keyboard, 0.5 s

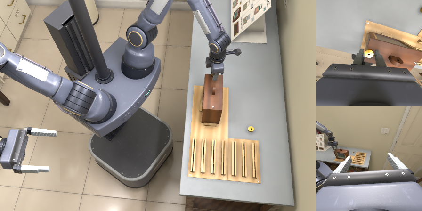R -377 856 333, 98 21 0, 4 -16 -99, 110. L 187 1207 826, 0 100 0, 6 0 -100, 34. Base. Camera 2169, -5 87 48, 100 6 0

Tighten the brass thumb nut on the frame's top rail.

L> q56
